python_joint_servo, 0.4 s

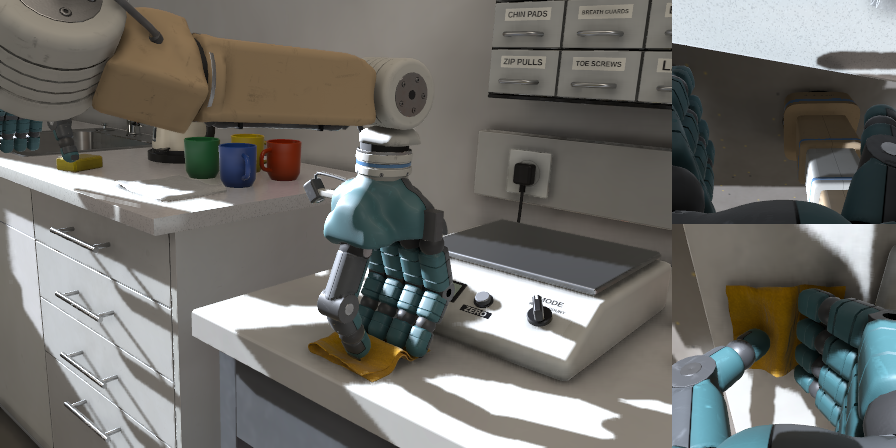R joints 29 45 49 -139 86 172, 518 -602 878, 1 1 -100, 98 -20 1, 26, tips 0 -28 180, 43 23 183, 14 23 183, -14 23 183, -43 23 183. L joints 50 14 59 16 -108 98, 653 241 997, 0 0 -100, 0 -100 0, 156, tips 0 97 180, 43 -93 183, 14 -93 183, -14 -93 183, -43 -93 183. Torso joints 642. Camera -77 -928 1172, 81 53 -24, 55 -84 3
right.servo_j([0.506, 0.781, 0.853, -2.425, 1.509, 2.999])
right.gripper.move(0.026)
right.move_thumb(0.000, -0.028, 0.180)
right.move_index(0.043, 0.023, 0.183)
right.move_middle(0.014, 0.023, 0.183)
right.move_ring(-0.014, 0.023, 0.183)
right.move_little(-0.043, 0.023, 0.183)
left.servo_j([0.880, 0.237, 1.036, 0.272, -1.885, 1.709])
left.gripper.move(0.156)
left.move_thumb(0.000, 0.097, 0.180)
left.move_index(0.043, -0.093, 0.183)
left.move_middle(0.014, -0.093, 0.183)
left.move_ring(-0.014, -0.093, 0.183)
left.move_little(-0.043, -0.093, 0.183)
torso.move(0.642)

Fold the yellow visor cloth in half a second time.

right.servo_j([0.499, 0.779, 0.853, -2.420, 1.499, 2.998])
right.gripper.move(0.012)
right.move_thumb(0.000, -0.021, 0.180)
right.move_index(0.043, 0.015, 0.183)
right.move_middle(0.014, 0.015, 0.183)
right.move_ring(-0.014, 0.015, 0.183)
right.move_little(-0.043, 0.015, 0.183)
